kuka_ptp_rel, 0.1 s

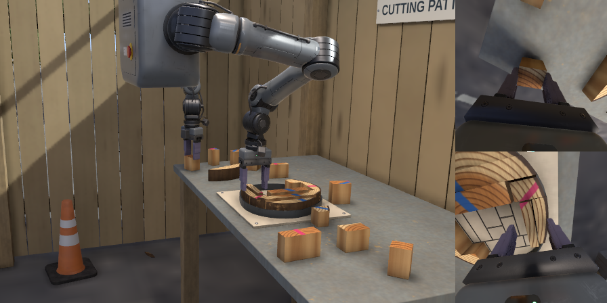R joints 80 11 -119 110 -63 -18 99, 299 -36 76, -1 0 -100, -100 3 1, 63. L joints 83 91 -127 112 -48 -15 -54, 252 491 65, 0 0 -100, 34 -94 0, 49. Torso joints 568. Base. Camera -337 -1415 520, 36 91 -21, 93 -36 1

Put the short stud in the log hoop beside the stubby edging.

R: PTP_REL {A1 0.92, A2 1.16, A3 1.01, A4 1.61, A5 -1.14, A6 0.56, A7 2.44}
L: PTP_REL {A1 1.26, A2 1.36, A3 2.29, A4 2.77, A5 -4.05, A6 -0.43, A7 2.82}
L: GRIP(41.6)
